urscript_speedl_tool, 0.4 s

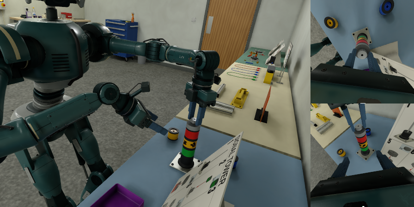R 44 352 603, 77 57 28, 34 0 -94, 81. L 174 344 646, 0 100 0, 46 0 -89, 34. Base. Camera 549, 4 42 91, 100 -10 0

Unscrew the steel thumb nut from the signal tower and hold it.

speedl(in_tool([0.000, 0.000, 0.000, 0.00, 0.00, 0.00]), a=5) # right
rq_move(67) # right
speedl(in_tool([-0.001, 0.000, -0.001, 0.00, 0.00, 2.08]), a=5) # left
rq_move(175) # left
set_base([0.000, 0.000, 0.000])
